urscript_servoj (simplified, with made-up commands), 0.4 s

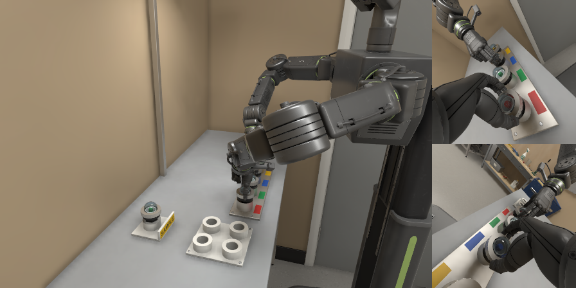R joints 87 51 -121 120 88 -29 -28, 367 -101 68, 0 -2 -100, 1 100 -2, 51, tips 13 7 105, 20 71 105, 5 70 105, -8 33 52, -17 33 47. L joints 86 45 -118 114 89 -29 -26, 394 75 67, 0 2 -100, -3 100 2, 51, tips 13 -7 105, 20 -70 106, 5 -70 105, -8 -34 52, -18 -33 47. Torso joints 807. Base. Camera 377 892 547, 13 -92 -37, -99 -14 1
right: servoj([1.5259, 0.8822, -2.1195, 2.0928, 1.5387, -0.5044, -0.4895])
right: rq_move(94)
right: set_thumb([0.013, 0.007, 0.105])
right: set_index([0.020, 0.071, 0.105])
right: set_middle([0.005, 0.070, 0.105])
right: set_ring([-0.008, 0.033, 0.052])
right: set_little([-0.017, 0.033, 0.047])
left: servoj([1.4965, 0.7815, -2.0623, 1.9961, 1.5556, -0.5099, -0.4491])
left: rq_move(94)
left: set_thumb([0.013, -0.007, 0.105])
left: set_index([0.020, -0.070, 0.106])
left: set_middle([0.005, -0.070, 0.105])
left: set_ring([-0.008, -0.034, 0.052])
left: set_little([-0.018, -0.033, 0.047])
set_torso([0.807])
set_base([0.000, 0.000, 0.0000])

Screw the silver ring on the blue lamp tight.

right: servoj([1.0135, 0.9633, -1.6752, 2.3482, 0.3904, -1.0366, 1.0654])
right: rq_move(140)
right: set_thumb([0.014, 0.023, 0.103])
right: set_index([0.019, 0.065, 0.105])
right: set_middle([0.005, 0.062, 0.104])
right: set_ring([-0.008, 0.033, 0.050])
right: set_little([-0.017, 0.033, 0.045])
left: servoj([1.4050, 0.5782, -1.8998, 1.6566, 2.0869, -1.1156, -1.6491])
left: rq_move(141)
left: set_thumb([0.013, -0.023, 0.103])
left: set_index([0.019, -0.064, 0.105])
left: set_middle([0.005, -0.063, 0.105])
left: set_ring([-0.008, -0.034, 0.049])
left: set_little([-0.018, -0.034, 0.044])
set_base([0.000, 0.000, -0.0001])
